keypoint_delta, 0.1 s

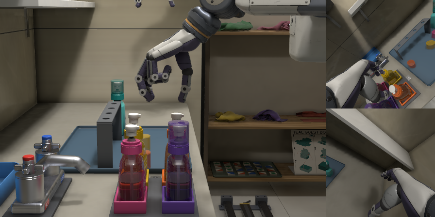R -27 -16 1771, 0 100 0, -99 0 17, 96, tips 15 -12 123, 21 106 124, 4 106 125, -13 107 122, -28 104 102. L 6 173 1026, -3 100 0, 98 3 -18, 50, tips 15 -14 124, 24 -79 125, 6 -80 125, -10 -40 66, -21 -39 60. Base. Camera 377, 0 19 98, 100 0 0

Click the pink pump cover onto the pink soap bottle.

R500500500t500500500 L492520561505500518495500482t500500500i501500500m500500500r500500500l500500499 B500500500
